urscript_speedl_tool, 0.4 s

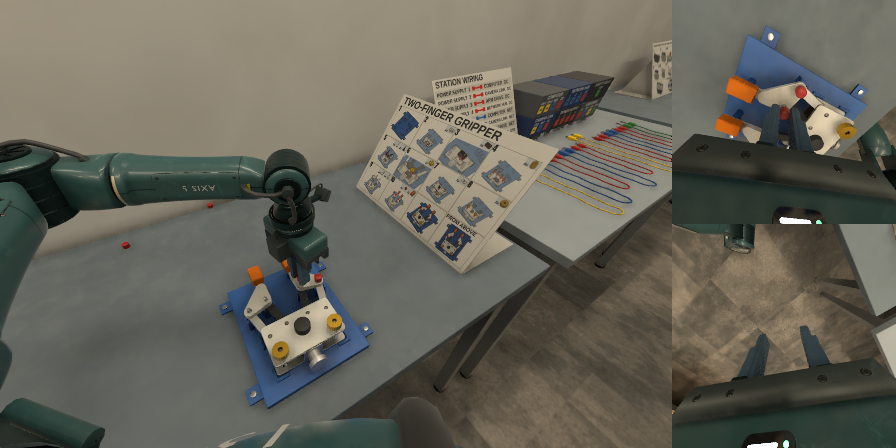R 425 286 156, 0 100 0, -10 0 100, 44. L -67 403 332, 0 100 0, 71 0 -70, 14. Base. Head 15 40. Camera 484, 0 65 76, 100 0 0

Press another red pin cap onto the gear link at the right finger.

speedl(in_tool([0.000, 0.000, 0.000, 0.00, 0.00, 0.00]), a=5) # right
rq_move(153) # right
speedl(in_tool([-0.001, -0.001, 0.014, 0.00, 0.00, 0.00]), a=5) # left
rq_move(239) # left
set_base([0.000, 0.000, 0.000])
set_head([0.00, 0.00])
